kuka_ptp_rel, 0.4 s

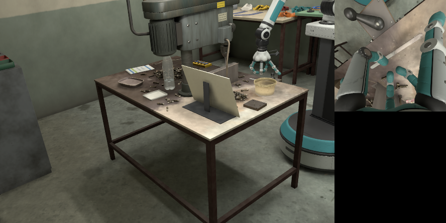R joints 8 44 105 0 31 -19, 572 -67 54, 0 0 -100, 98 20 0, 26, tips 0 -21 133, 109 -35 133, 13 17 132, -13 17 133, -113 -37 129. Torso joints 658. Base. Camera 1908 1384 728, -37 -83 -42, -89 45 -9

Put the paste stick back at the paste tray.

PTP_REL {A1 0.14, A2 0.30, A3 -0.04, A4 0.00, A5 -0.26, A6 -0.14}
GRIP(26.1)
